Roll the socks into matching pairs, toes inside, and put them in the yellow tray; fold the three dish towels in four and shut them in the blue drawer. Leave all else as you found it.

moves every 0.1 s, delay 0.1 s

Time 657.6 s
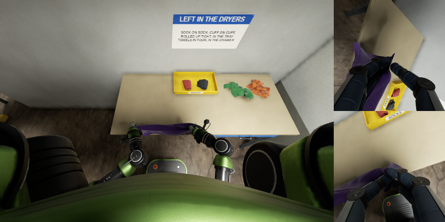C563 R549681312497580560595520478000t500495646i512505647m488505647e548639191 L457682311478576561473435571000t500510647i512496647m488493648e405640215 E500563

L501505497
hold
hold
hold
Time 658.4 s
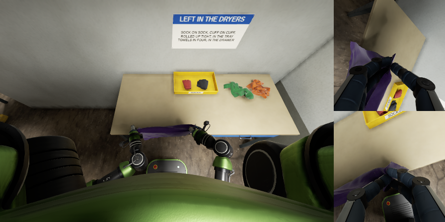C563 R549682311497580560595520478000t500495646i512505647m488505647e547638191 L457685309478576561473435571000t500510647i512496647m488493648e403640217 E500563

hold
hold
hold
hold
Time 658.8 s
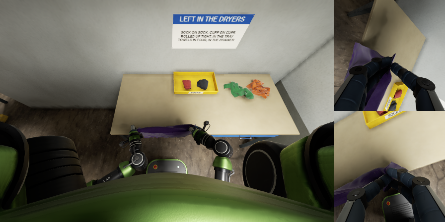C563 R549682311497580560595520478000t500495646i512505647m488505647e548638190 L457686309478576561473435571000t500510647i512496647m488493648e403640217 E500563

hold
hold
hold
hold
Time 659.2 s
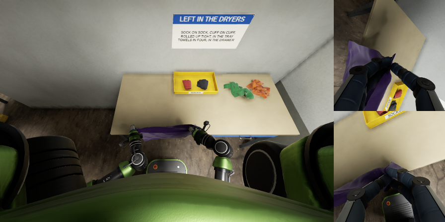C563 R549682311497580560595520478000t500495646i512505647m488505647e548638190 L457686309478576561473435571000t500510647i512496647m488493648e403640217 E500563

hold
hold
hold
hold
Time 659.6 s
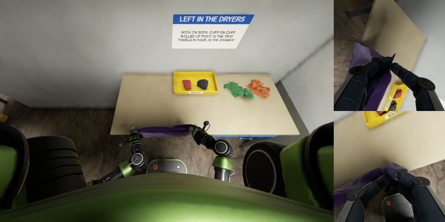C563 R549682311497580560595520478000t500495646i512505647m488505647e548638190 L457686309478576561473435571000t500510647i512496647m488493648e403640217 E500563

hold
hold
hold
hold
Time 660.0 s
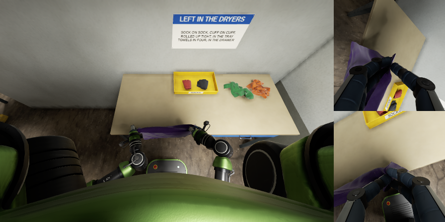C563 R549682311497580560595520478000t500495646i512505647m488505647e548638191 L457686309478576561473435571000t500510647i512496647m488493648e403640217 E500563

hold
hold
hold
hold
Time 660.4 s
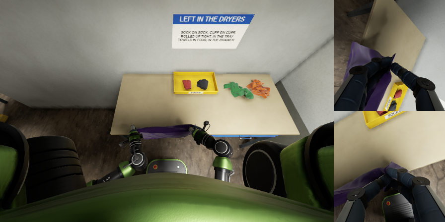C563 R549682311497580560595520478000t500495646i512505647m488505647e548638191 L457686309478576561473435571000t500510647i512496647m488493648e403640217 E500563

hold
hold
hold
hold
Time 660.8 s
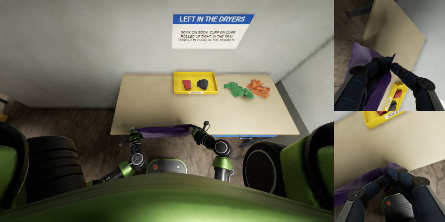C563 R549682311497580560595520478000t500495646i512505647m488505647e548638191 L457686309478576561473435571000t500510647i512496647m488493648e403640217 E500563

hold
hold
hold
hold
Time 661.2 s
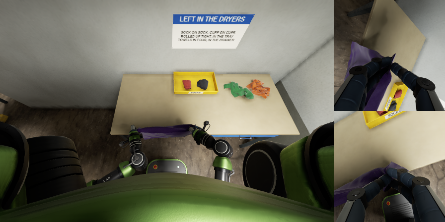C563 R549682311497580560595520478000t500495646i512505647m488505647e548638191 L457686309478576561473435571000t500510647i512496647m488493648e403640217 E500563

hold
hold
hold
hold
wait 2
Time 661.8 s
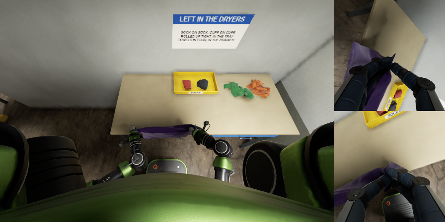C563 R549682311497580560595520478000t500495646i512505647m488505647e548638191 L457686309478576561473435571000t500510647i512496647m488493648e403640217 E500563

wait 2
B494500500
B482500500
B472500500
B473500500
